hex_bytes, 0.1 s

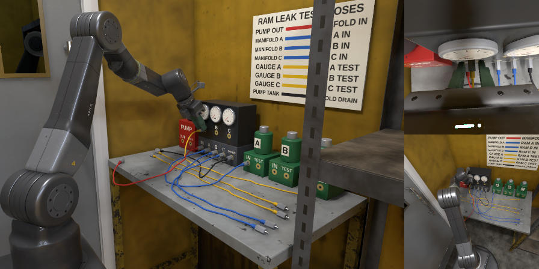R -3 245 1188, 42 84 34, 64 0 -77, 25. Base. Camera 376, 0 23 97, 100 0 0

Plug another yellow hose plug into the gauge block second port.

7EF7F87818327F679EC65800800800
